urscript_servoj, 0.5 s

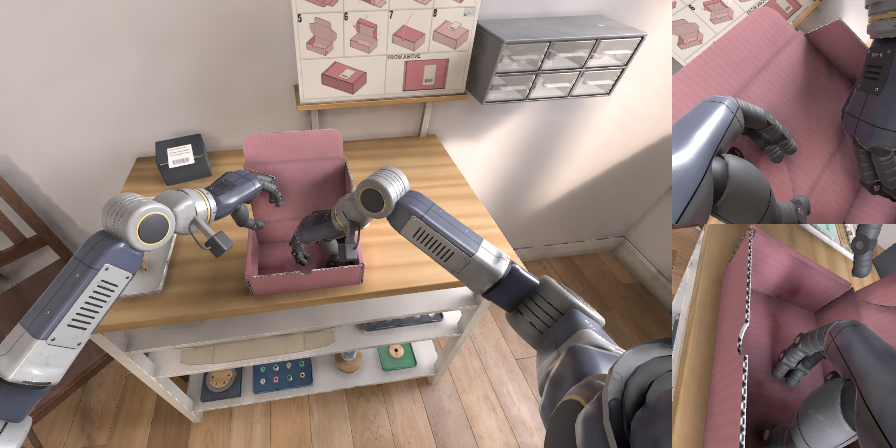R joints 38 54 -69 89 63 -71 -22, 521 -81 798, 3 -1 -100, 51 86 1, 37, tips 15 21 124, 24 73 125, 6 73 125, -10 40 66, -21 39 60. L joints 34 55 -65 91 61 -46 -9, 582 1 900, 31 -36 -88, -58 66 -47, 38, tips 15 -20 124, 24 -72 125, 7 -73 126, -10 -40 66, -21 -39 59. Torso joints 473. Base. Head -14 46. Camera 109 -19 1336, 67 -17 -72, -24 -97 0
servoj([0.6704, 0.9351, -1.2078, 1.5568, 1.1037, -1.2314, -0.3877]) # right
rq_move(155) # right
set_thumb([0.015, 0.021, 0.124]) # right
set_index([0.024, 0.073, 0.125]) # right
set_middle([0.006, 0.073, 0.125]) # right
set_ring([-0.010, 0.040, 0.066]) # right
set_little([-0.021, 0.039, 0.060]) # right
servoj([0.5884, 0.9516, -1.1409, 1.5892, 1.0589, -0.7991, -0.1489]) # left
rq_move(155) # left
set_thumb([0.015, -0.020, 0.124]) # left
set_index([0.024, -0.072, 0.125]) # left
set_middle([0.007, -0.073, 0.126]) # left
set_ring([-0.010, -0.040, 0.066]) # left
set_little([-0.021, -0.039, 0.059]) # left
set_torso([0.473])
set_base([0.000, 0.000, 0.0000])
set_head([-0.2439, 0.8025])

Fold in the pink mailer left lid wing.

servoj([0.6779, 1.0302, -1.1552, 1.6564, 1.1692, -1.3375, -0.2885]) # right
rq_move(154) # right
set_thumb([0.015, 0.020, 0.125]) # right
set_index([0.024, 0.074, 0.126]) # right
servoj([0.7376, 1.0417, -1.1175, 1.5516, 1.4842, -1.0753, -0.5589]) # left
rq_move(151) # left
set_index([0.024, -0.073, 0.126]) # left
set_middle([0.006, -0.076, 0.125]) # left
set_torso([0.472])
set_base([0.000, 0.000, 0.0001])
